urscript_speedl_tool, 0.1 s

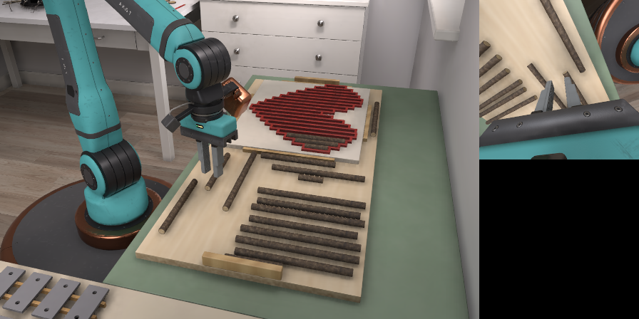R -70 529 825, 3 100 -4, -81 5 58, 22. Camera 603, -1 52 85, 100 2 0

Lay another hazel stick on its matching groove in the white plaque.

speedl(in_tool([0.146, 0.083, 0.038, -0.07, -0.08, -0.67]), a=5)
rq_move(204)
